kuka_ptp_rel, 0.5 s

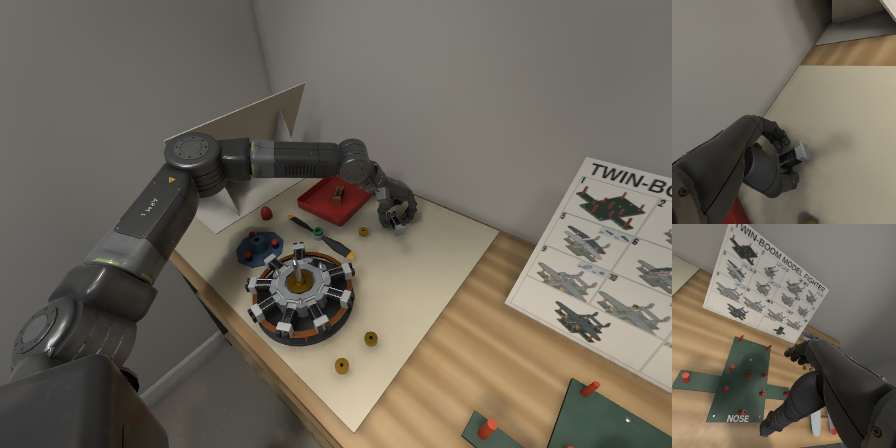R joints 114 49 -66 103 -103 99 -131, 528 -231 1074, 0 0 -100, 100 0 0, 96, tips 15 -12 123, 21 106 124, 4 106 125, -13 107 122, -28 104 102. L joints 119 51 -118 76 93 -45 20, 661 347 869, 0 0 -100, -99 13 0, 42, tips 15 -19 124, 24 -75 126, 7 -75 125, -10 -40 66, -21 -39 59. Torso joints 178. Base. Camera 295 -106 1398, 30 67 -68, 88 -47 -8

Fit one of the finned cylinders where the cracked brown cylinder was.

L: PTP_REL {A1 -0.40, A2 -0.06, A3 -0.02, A4 -0.01, A5 -0.26, A6 0.38, A7 0.22}
L: GRIP(33.1)
L: SET_thumb({thumb_x -0.1, thumb_y -5.1, thumb_z 0.0})
L: SET_index({index_x 0.0, index_y 4.5, index_z 0.3})
L: SET_middle({middle_x 0.5, middle_y 4.9, middle_z 0.0})
